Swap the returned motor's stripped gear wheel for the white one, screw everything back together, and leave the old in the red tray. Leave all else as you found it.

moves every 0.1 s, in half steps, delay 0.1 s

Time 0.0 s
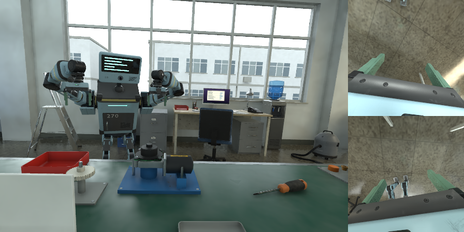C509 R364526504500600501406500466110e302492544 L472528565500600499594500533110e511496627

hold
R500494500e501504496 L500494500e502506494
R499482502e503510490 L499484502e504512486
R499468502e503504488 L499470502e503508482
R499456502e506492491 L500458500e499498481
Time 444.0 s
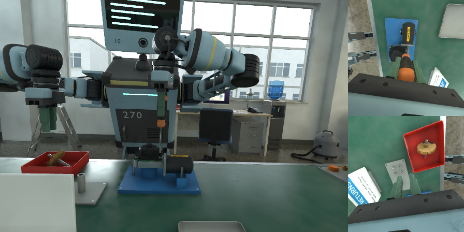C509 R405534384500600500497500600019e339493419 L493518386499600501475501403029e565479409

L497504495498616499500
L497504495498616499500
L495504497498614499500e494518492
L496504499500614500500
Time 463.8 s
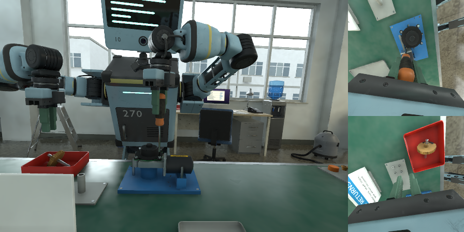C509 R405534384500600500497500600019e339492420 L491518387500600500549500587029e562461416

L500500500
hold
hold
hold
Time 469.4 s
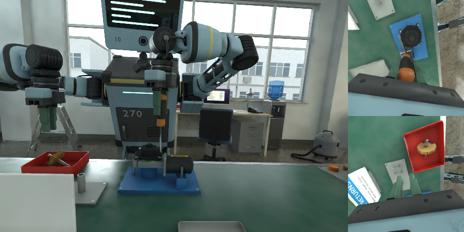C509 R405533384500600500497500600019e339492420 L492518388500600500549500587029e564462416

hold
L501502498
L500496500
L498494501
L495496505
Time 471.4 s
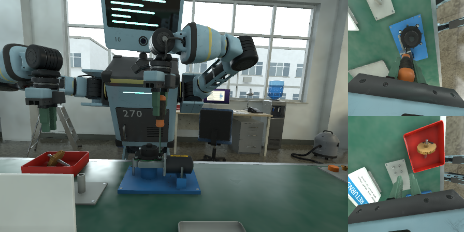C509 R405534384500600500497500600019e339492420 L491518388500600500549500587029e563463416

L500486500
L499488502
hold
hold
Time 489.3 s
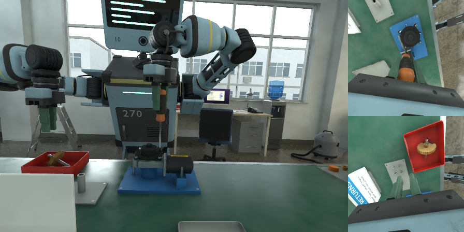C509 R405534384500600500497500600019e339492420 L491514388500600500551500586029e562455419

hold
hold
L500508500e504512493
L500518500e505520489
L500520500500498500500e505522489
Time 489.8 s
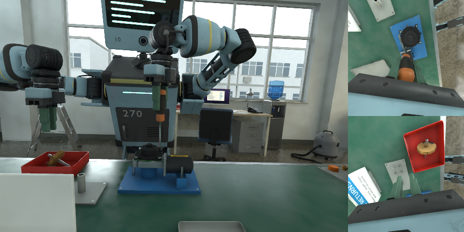C509 R405533384500600500497500600019e339492420 L491515388500600500550500587029e562456419

L500514500e503520488
L500512500
L500512500
L500508500
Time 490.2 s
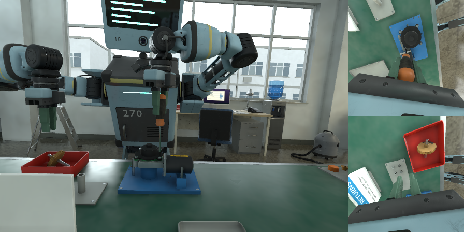C509 R406533384500600500497500600019e339492420 L491518388500600500549500587029e563460416

L500502500
hold
hold
L502502501500544500500
L504502501500588500500
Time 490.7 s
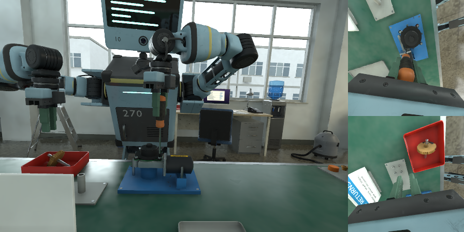C509 R405534384500600500497500600019e339492420 L491519388500600500553500585029e563460416

L506502502500606500500e508524492
L506502502500606500500
L506502500501606498500
L504502499501606498500e504522491
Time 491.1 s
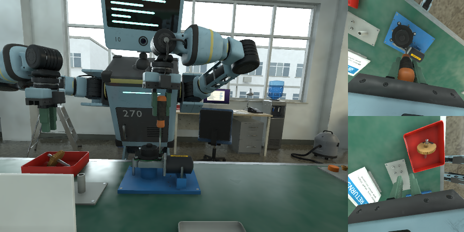C509 R405534384500600500497500600019e339492420 L492519388499600500597501523029e565466415

L507502498500606500500
L507502498500606500500
L505502495500604500500e500522492
L503502495499604498500
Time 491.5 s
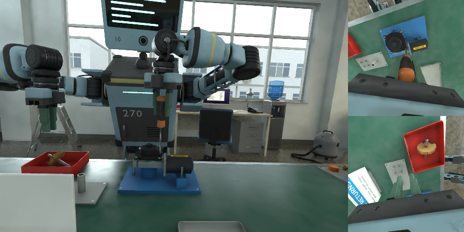C509 R405534384500600500497500600019e339492420 L493519388499600501579501439029e566473412

L502502494499606498500e498514493
L502502494498606499500
L502502492500604500500
L500502494500604500500e494520490
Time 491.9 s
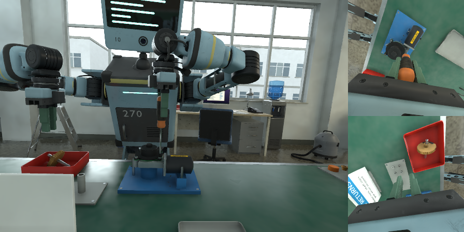C509 R405533384500600500497500600019e339492420 L493519387500600501512501401029e566477410

L500502494498606499500
L497502495498608499500e496516493
L497502495498606499500
L497502495498602499500e495510495
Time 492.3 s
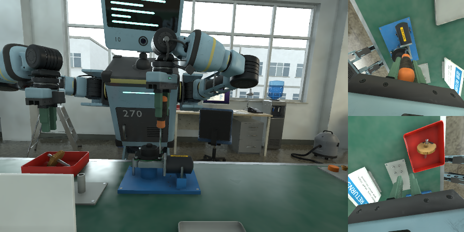C509 R405533384500600500497500600019e339492420 L493519386500600501438500421029e564481409

L497502495499578502500e498498499
L499500502500468500500e500500500
hold
hold
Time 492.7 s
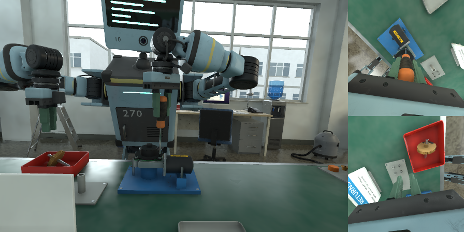C509 R406534384500600500497500600019e339492420 L493519386501600500432501427029e564481408

hold
hold
L498500499501512502500
L498498499501524502500e501494502
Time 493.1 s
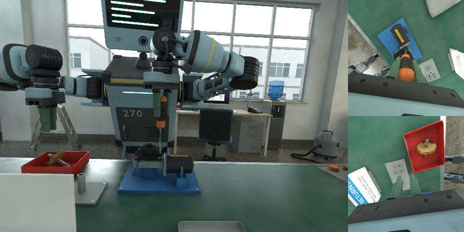C509 R406534383500600500497500600019e339492420 L493519386501600500434501425029e564481408

L498494499499518502500e502480507
L500490500
L500492500e501488504
L500496500e498492501
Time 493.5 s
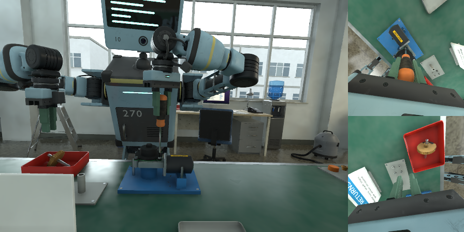C509 R405534384500600500497500600019e339492420 L493517386500600500426500432029e564478409

Le498498499
hold
L500494500
L499466502500494500500
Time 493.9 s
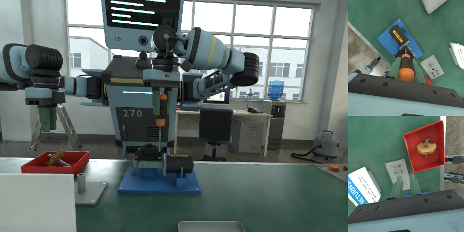C509 R405534383500600500497500600019e339492420 L493517386500600500426500432029e564478409

L495440505500480500500
L487444511501444498500e487454511
L481462518501410498500e484452512
L478480521500394500500e489462511
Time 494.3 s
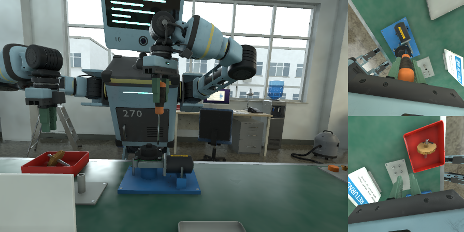C509 R405534384500600500497500600019e339492420 L491507387500600501450501414029e562471411

L478490521498390499500e489464511
L478498519500390500500e487466511
L476498521500390500500e486466513
L476498521500390500500e486464515
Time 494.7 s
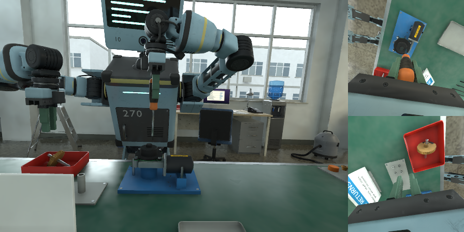C509 R406534383500600500497500600019e339492420 L485505393500600501539501408029e559461414

L476498521500390500500e485462517
L478498521500390500500e483460518
L478500521500390500500e482460520
L478500521500390500500e480460522
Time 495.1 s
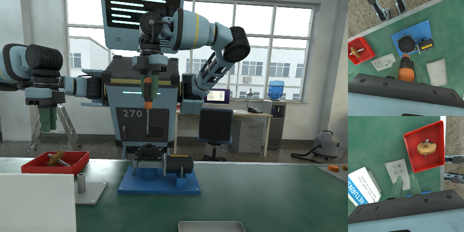C509 R406533383500600500497500600019e339492420 L481505397500600500590500457029e556455417

L478498519500388500500e477458525
L476498519500388500500e474458526
L476500521500390500500e474458528
L475504522500390500500e471456532
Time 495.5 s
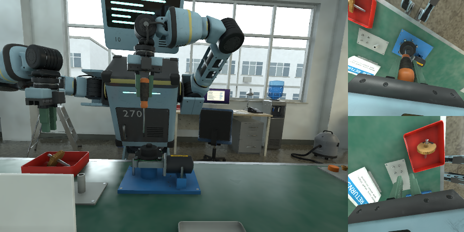C509 R405534384500600500497500600019e339492420 L475505402500600500588500547029e549443424

L478506521500392500500e471462530
L483514516500412500500e484490506
L487518511499436502500e496516482
L493514504499466502500e503518482
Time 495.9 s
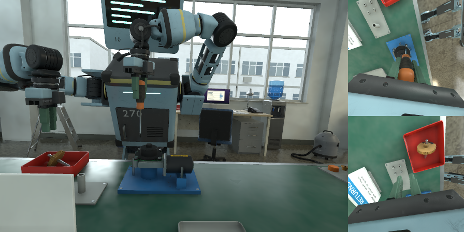C509 R405534384500600500497500600019e339492420 L472508405500600500545500589029e545439427

L499504502500488500500
hold
hold
hold
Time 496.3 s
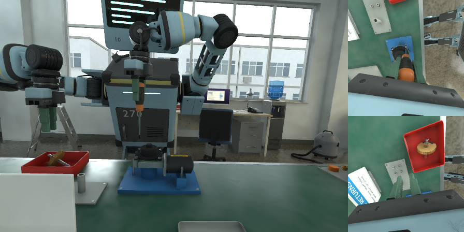C509 R405533384500600500497500600019e339492419 L471509406499600500536500593029e546441424

L501500498
hold
hold
hold
L499514502e502514486
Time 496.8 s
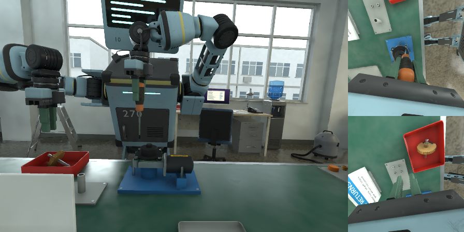C509 R405534384500600500497500600019e339492420 L471509406499600500536500593029e546441424

L499528504e505528474
L499532502e503530472
L500528500e502524478
L500522500e500520484
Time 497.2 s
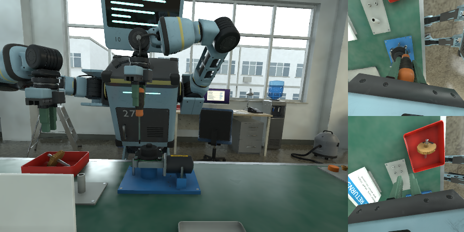C509 R406533383500600500497500600019e339492420 L471515406499600500536500593029e547447419

L500518500501500498500e502518486
L500512500
L500510500
L500508500
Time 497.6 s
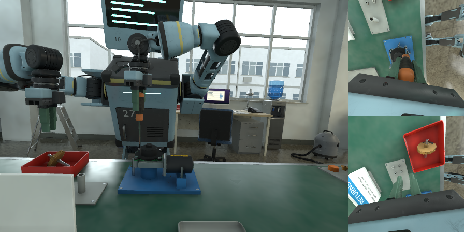C509 R405534383500600500497500600019e339492420 L471518406500600500536500593029e546449417

hold
hold
L503504503502548501500e510532480
L505504505502596501500e516560463
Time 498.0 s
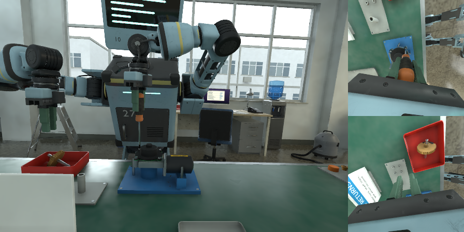C509 R405534384500600500497500600019e339492420 L471518406500600500540500592029e546449417

L507504504502614501500
L508504502502616501500
L508504500501616498500e508540479
L508504500501614498500e504532485
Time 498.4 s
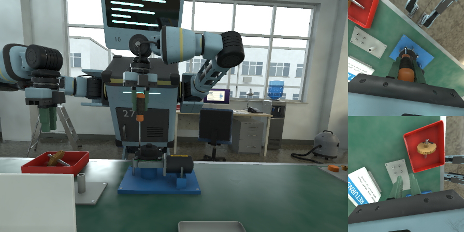C509 R405533384500600500497500600019e339492420 L472518407499600500598501521029e550463410

L509504498501610498500e506534485
L509504496501604498500e506522491
L507502496501606498500e502518492
L506502493501612498500
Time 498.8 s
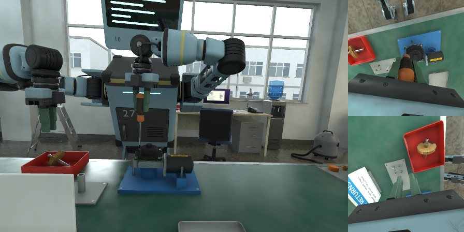C509 R405534384500600500497500600019e339492420 L473518406498600500588502453029e551467408

L506502493499614498500e497530487
L504502493499614498500e499526489
L502502492498614499500e495530488
L501502490498616499500e491532487
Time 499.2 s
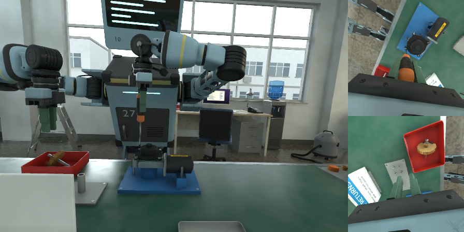C509 R405534384500600500497500600019e339492420 L474518405499600501511501401029e551475404

L500502492498616499500e490528489
L498502491498614499500e490528489
L496502493498616499500e486524490
L493502494498616499500
